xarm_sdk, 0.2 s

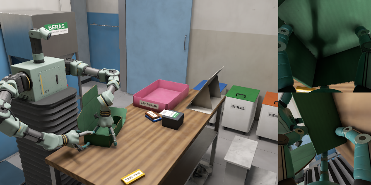R 447 -96 902, 19 92 -33, -72 -10 -69, 66, tips 0 -49 147, 35 16 147, -32 17 147. L 520 -20 872, 1 -7 -100, -27 96 -7, 142, tips 0 78 148, 72 -39 146, -72 -42 147. Base. Camera 1270 -998 1664, -44 81 -38, 88 48 1
right.set_servo_cartesian([446.6, -95.9, 902.1, -115.8, 40.4, -28.8])
right.set_gripper_position(396)
right.move_thumb(0.0, -49.1, 147.4)
right.move_index(34.5, 15.9, 147.0)
right.move_middle(-31.7, 17.3, 146.5)
left.set_servo_cartesian([520.0, -19.5, 872.1, -176.1, -0.3, -164.6])
left.set_gripper_position(850)
left.move_thumb(0.0, 78.3, 148.0)
left.move_index(72.1, -39.4, 146.1)
left.move_middle(-71.7, -42.1, 146.6)
base.move(0.0, 0.0, 0.0)

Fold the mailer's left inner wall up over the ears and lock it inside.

right.set_servo_cartesian([447.7, -90.4, 884.2, -119.6, 42.9, -31.4])
right.set_gripper_position(307)
right.move_thumb(0.0, -26.1, 144.9)
right.move_index(33.5, 26.1, 148.4)
right.move_middle(-26.6, 15.5, 145.6)
left.set_servo_cartesian([521.5, -25.2, 864.7, -176.0, 0.1, -163.1])
left.move_thumb(0.0, 76.0, 148.2)
left.move_index(68.6, -56.2, 143.0)
left.move_middle(-67.6, -41.7, 148.3)
base.move(0.1, -0.1, 0.0)
